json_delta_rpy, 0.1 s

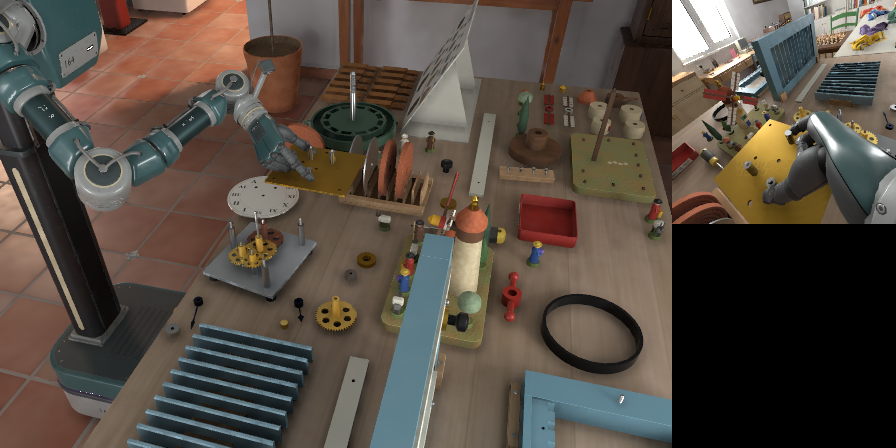R 646 -51 978, 77 20 -61, 24 -97 -1, 58, tips 13 -2 125, 13 97 125, 6 45 63, -10 43 56, -22 42 51. Base. Camera 968 -1025 1622, -21 76 -62, 97 25 -2

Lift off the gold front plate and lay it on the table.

{"arm": {"position": {"x": 2.5, "y": 4.8, "z": -15.9}, "rotation": {"roll": 0.0, "pitch": 0.1, "yaw": -2.4}, "grip": 0.44}}
